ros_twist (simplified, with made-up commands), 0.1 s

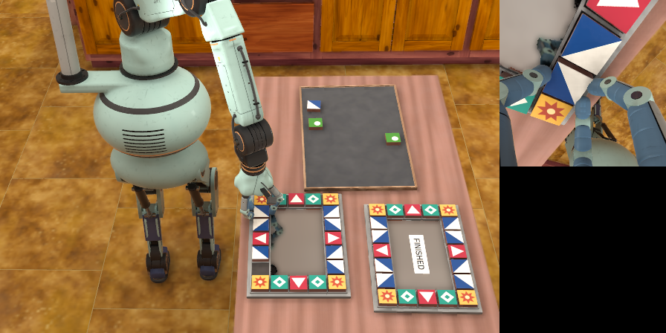R -451 -303 788, 0 2 -100, -1 100 2, 32, tips 0 -44 146, 12 7 146, -12 7 146. Base. Camera -1670 -380 2104, 72 5 -69, 3 -100 -4

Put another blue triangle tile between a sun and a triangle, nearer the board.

twist: {linear: {x: 0.000, y: 0.000, z: 0.000}, angular: {x: 0.00, y: 0.00, z: 0.00}}
gripper: {position: 0.029}
thumb: {thumb_x: 0.000, thumb_y: -0.093, thumb_z: 0.007}
index: {index_x: 0.052, index_y: 0.054, index_z: 0.009}
middle: {middle_x: -0.044, middle_y: 0.046, middle_z: 0.009}
cmd_vel: {linear: {x: 0.000, y: 0.000}, angular: {z: 0.00}}
